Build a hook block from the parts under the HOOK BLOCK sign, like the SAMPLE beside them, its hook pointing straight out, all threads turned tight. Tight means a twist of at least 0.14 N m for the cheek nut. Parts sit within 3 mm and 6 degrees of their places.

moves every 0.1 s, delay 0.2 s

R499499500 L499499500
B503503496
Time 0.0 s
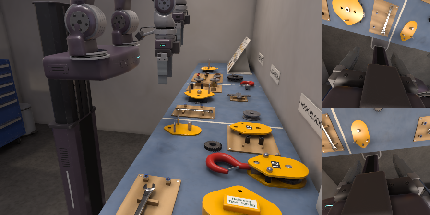C519 R502544444499600500482500402094e469426446 L518524520499600500482500402094e470419537

B509512485
B518523470
B527532456
B535539446
B538544441
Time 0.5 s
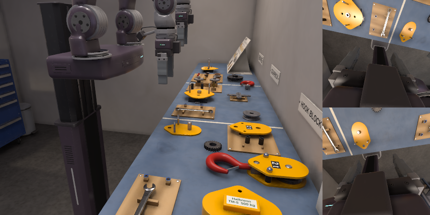C519 R504544444500600500476500403094e471426449 L524523519500600501476501403094e476419539

B539545440
B537542443
B532537450
B525529460
B516519473
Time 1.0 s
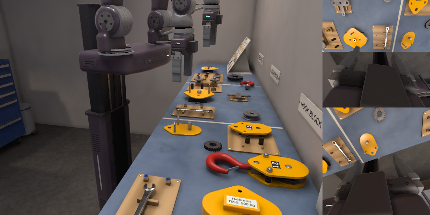C519 R518544449499600500456500410094e485426459 L555524518499600500456500410094e509419546

B507508488
hold
hold
hold
hold
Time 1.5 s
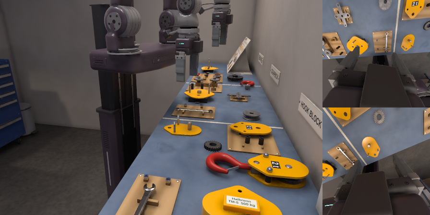C519 R520544449499600500450500413094e490426462 L562524515499600501450500414094e522419547

hold
R502500501
hold
hold
R499507502500505500460 L501505497
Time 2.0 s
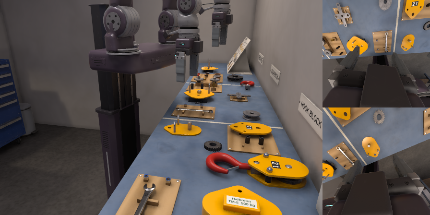C519 R521544449499600500450500413094e490426462 L562524515499600501450500413094e522419547

R501515505500510500460 L507513494500501500500
R503521507500514500460 L515523490500502500500
R504526508500517499478 L520531487500503500500
R504528509500518499500 L522537484499504499500
R503528509500518500500 L523539482499504499500
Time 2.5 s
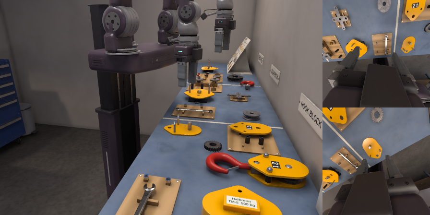C519 R521552451499600500436500423054e496429461 L566531512499600501448500414094e528421542

R502527509500518500500 L523540482499503499500
R502527509500518499500 L523540483499503499500
R502528509500519499500 L523540483499504499500
R502527509500518499500 L524540482499504499500
R503526509500517499500 L523539482499503499500
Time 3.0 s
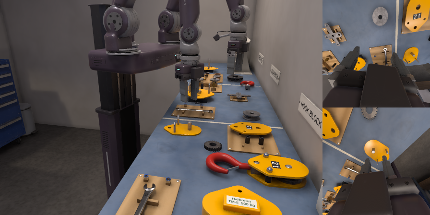C519 R524568456499600500414499449036e510440459 L579553503499600501442500418094e548435527

R503525508500516499500 L522538483499503499500
R501520505500511499500 L520537485499503498500
R500514502e494516503 L519535486500503498500e512520491
R499507501e492509502 L516532487500503499500e510518492
L512528490e513530490
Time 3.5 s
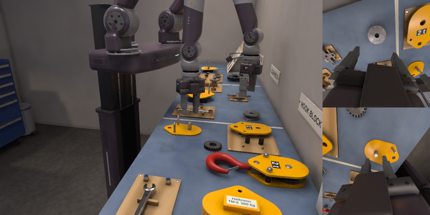C519 R525581459500600500403500474036e519454461 L591575494499600500438500422094e563454516

L507522494499501499500
L502515498499501499500
L500506500
hold
hold
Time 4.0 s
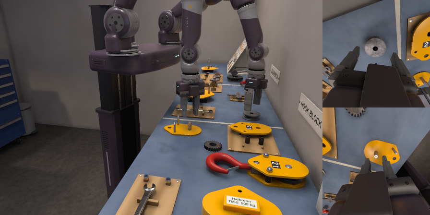C519 R525582459500600500404500474036e516456461 L596587490500600500435500424094e569468511

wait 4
R499499501
hold
hold
R499507500
R499516500500501500500
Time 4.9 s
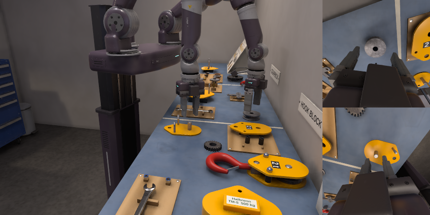C519 R525582459500600500404500473036e516456461 L596587490500600500435500424094e569468511

R500523500
R500526500
R499522501
R499514501
R498506501
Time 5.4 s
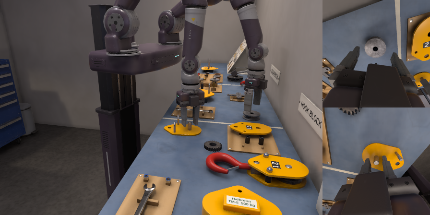C519 R525593459500600500403500474036e520465460 L596587490500600500435500424094e569468511

hold
hold
R499499500500500500472
hold
hold
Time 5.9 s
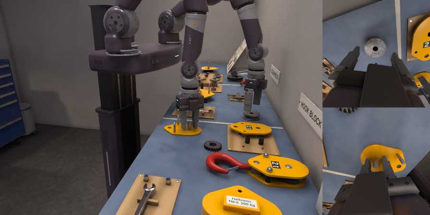C519 R525596459500600500403500474036e522469460 L596587490500600500435500424094e569468511

hold
hold
hold
R501495501500496500500
R504490501500492500500
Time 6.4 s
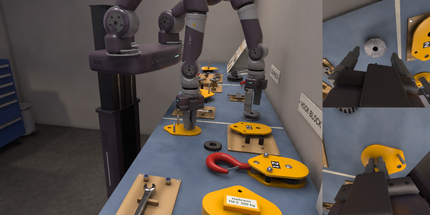C519 R525596459500600500403500474016e522469460 L596587490500600500435500424094e569468511

R507490501500487500500e505491501 Le500502500
R508494502500484500500e510495500 Le499501500
R508496502500482500500e510498501 Le499501500
R509496502500482500500
R509497502500482501500
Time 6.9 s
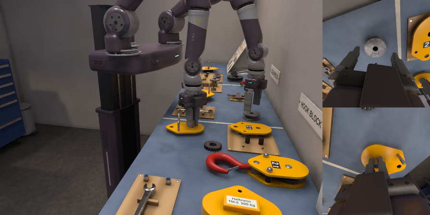C519 R528593460500600500411500454016e524466460 L596587490500600500435500424094e569468511

R509498502500482501500e506501502 Le500501500
R509498502500483500500e505501503
R508498502499483500500e503501503
R508497502499482500500e501501502
R509497502499482500500e502501502
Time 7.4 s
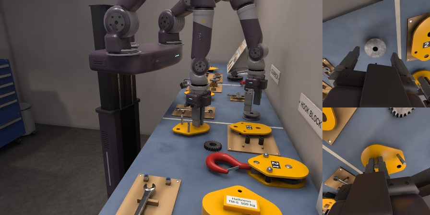C519 R534593460500600500432500427016e526466462 L596587490500600500435500424094e568468511

R509497502500482500500e501502503 Le501501500
R508498502500482500500e499503502 Le502501500
R508498502500482500500e497503502 Le502501500
R509498501500482500500e500502502
R508500501500484500500e503505501 L498499501
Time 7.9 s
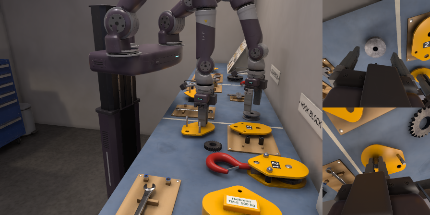C519 R539593461500600500461500408016e527467463 L596587490500600500435500424094e568468511

R507503501499486500500e504507501 Le501501500
R503506501499492500500e504507500
R501505501500497500500e503508500 Le502501500
R499502501
hold
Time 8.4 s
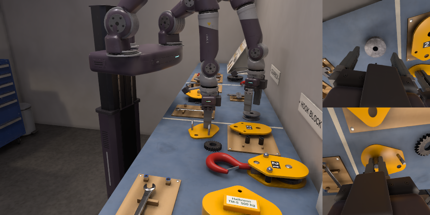C519 R543596462500600500484500401016e528470464 L596587490500600500435500424094e568468511

hold
R499500500
R499502500500500500516
hold
hold
hold
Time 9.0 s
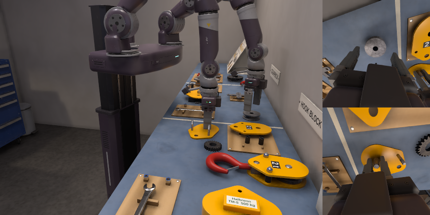C519 R543596462500600500484500401032e528470464 L596587490500600500435500424094e568468511

R499497501
R499490501
R499482500
R501472497
R505465493500501500500
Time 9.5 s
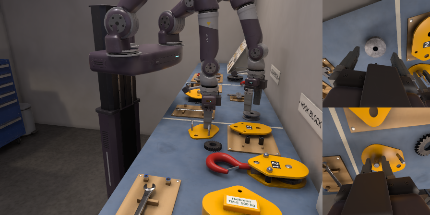C519 R543594462500600500484500401032e528469464 L596587490500600500435500424094e568468511

R516470482500503500500
R528480469500504500500
R534490463500504501500
R536496461500504500500
R534499463499504500500
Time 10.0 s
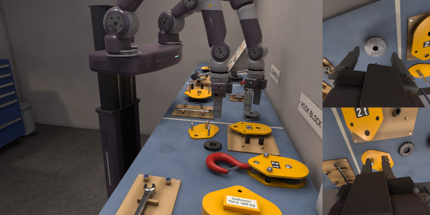C519 R552580452500600500480500402032e523459460 L596587491500600500435500424094e568468511

R532501465499504500500
R527504470499504499500
R522507476499503499500
R513510486
R504512496
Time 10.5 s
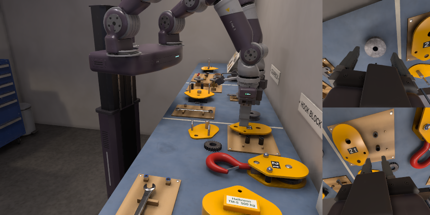C519 R569581434500600500473500404032e528468450 L596587490500600500435500424094e568468511

R500508500
hold
hold
hold
hold
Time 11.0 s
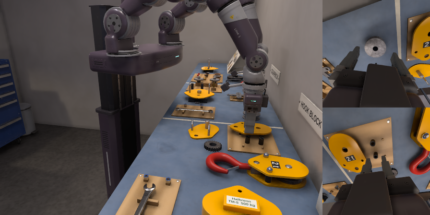C519 R572585431500600500472500404032e530474448 L596587490500600500435500424094e568468511

R499505501
R499511501
R499516501501501500500
R500518501
R500516501
R499510501
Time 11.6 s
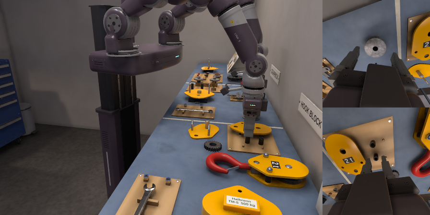C519 R572590431500600500472500404032e532477447 L596587490500600500435500424094e568468511

R499504501
hold
hold
R499499500499500500481
hold
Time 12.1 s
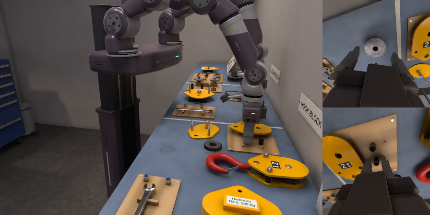C519 R572595432500600501472501404032e533482447 L596587490500600500435500424094e568468511

hold
hold
hold
R499499501500500499497
hold
hold
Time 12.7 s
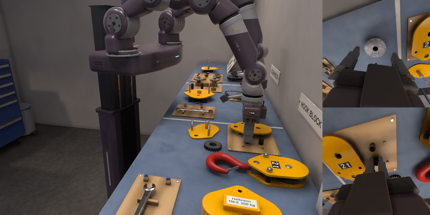C519 R572595432500600500472500404015e533482447 L596587490500600500435500424094e568468511

hold
R499490500
R498478501
R494465503
R487457507
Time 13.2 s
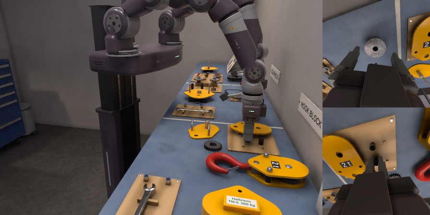C519 R572592431501600500472500404015e532480447 L596587490500600500435500424094e568468511

R474459513500499501500
R462468518
R453482522501498501500
R450494523
R455503521500499501500
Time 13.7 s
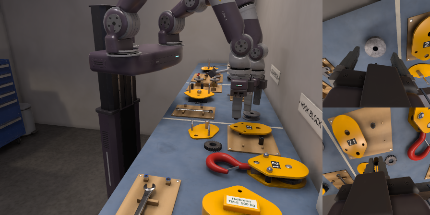C519 R559573437501600499473500404015e523460451 L596587490500600500435500424094e568468511

R463507518500499501500
R477511511
R490513505
R497509501
hold
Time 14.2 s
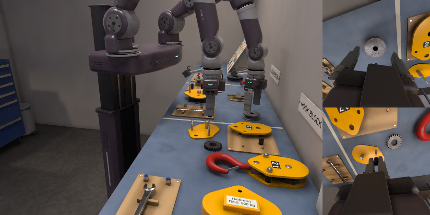C519 R541577446500600500475500403015e517454455 L596587490500600500435500424094e568468511

hold
hold
hold
R500506502
R501513502
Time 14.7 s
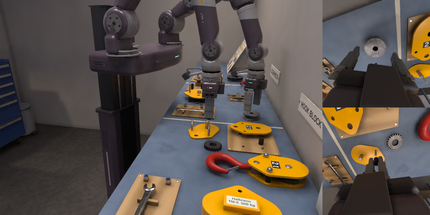C519 R541578446500600500475500403015e518456454 L596587490500600500435500424094e568468511

R500513501
R499511501 L500500500
R499511501 L500506501
R499512501 L500513502
R499517500 L500519502
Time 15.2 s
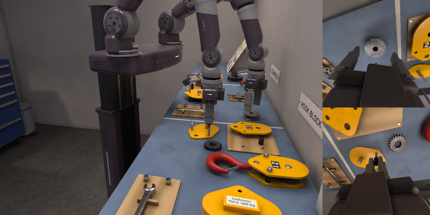C519 R541585446500600500475500403015e521460454 L596588490500600500435500424094e569468511

R499521500 L500522502
R499518501 L500519501
R500512501 L499513501
R499505501 L499505500500500500500
hold
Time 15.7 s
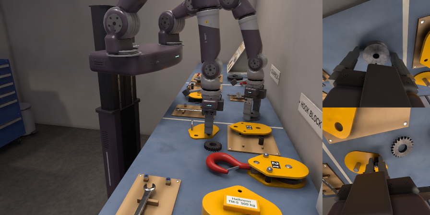C519 R541594446500600500475500403015e524469452 L596598491500600500435500424094e571477510

hold
L499499501500500500471
hold
hold
hold
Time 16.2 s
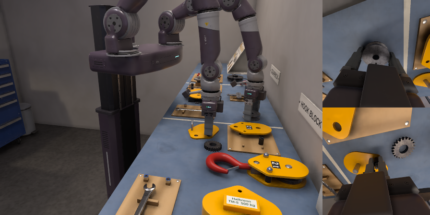C519 R541595446500600500475500403015e525470452 L596599491500600500435500424071e571478509

hold
L499499501500500500492
hold
hold
R499499500500500500510
L500499500
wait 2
R500495501 L499495500
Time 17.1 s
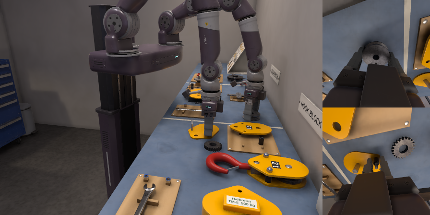C519 R541595446500600500475500403025e525470452 L596599491500600500435500424072e571478509

R500487501 L499487500
R500475499 L496475499
R501464496 L491464497
R508462487 L482458492500502500500
R518470474 L471462486500504500500
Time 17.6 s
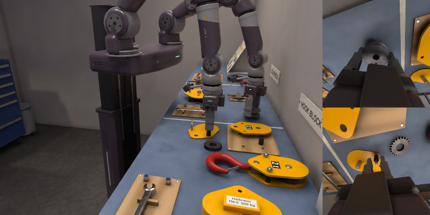C519 R542587446500600500475500403025e523465453 L595592490500600500435500424072e570474510

R526481463500501500500 L463471481500505500500
R530492457 L458481477500506500500
R530498458499501500500 L455489476500506501500
R528501461499501500500 L454495477500506501500
R522504469 L453497477500506501500
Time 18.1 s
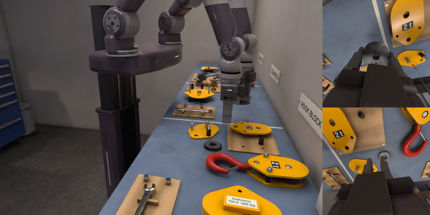C519 R554576429500600501473501404025e520459447 L578577481501600500429501429072e557458506

R515507480499501499500 L453498477499506500500
R508506489 L455499478499506500500
R503503496 L457501480500506501500
L461502481500505501500
L466504484500504500500
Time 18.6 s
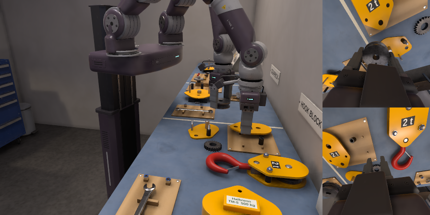C519 R563579416500600500472500404025e524468439 L554577468501600500422501437072e541456497

R500499502500500500500 L476507489499503500500
L489511496
L497509500
hold
hold
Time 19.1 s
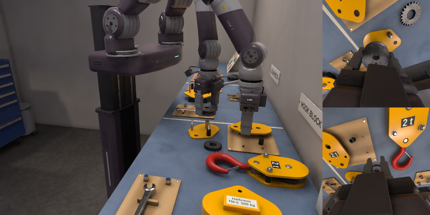C519 R563579416500600500472500404025e524469439 L542582462500600500419500441072e532460491

hold
hold
hold
R499499502
R499498502
hold
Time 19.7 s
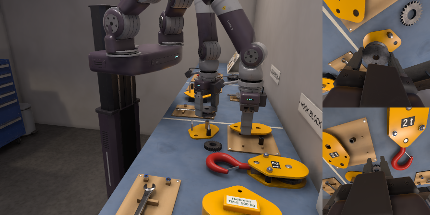C519 R563579416500600500472500404025e524469439 L542582462500600500419500441072e532461491

hold
hold
R500499502 L501505502
L503511503501500500500
L503513503
L502512502
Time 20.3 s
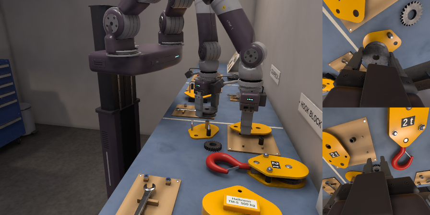C519 R563579416500600500472500404025e524469439 L542583462500600500419500441072e532462490

L501510502
L500508502
L499510502
L499514501
L500513501
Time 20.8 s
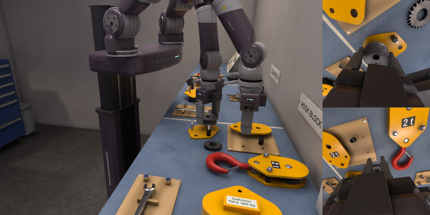C519 R564579416500600500472500404025e524469439 L543591462500600501419501441072e534468488

L500509501
L500503501
hold
hold
L499500501500500500512
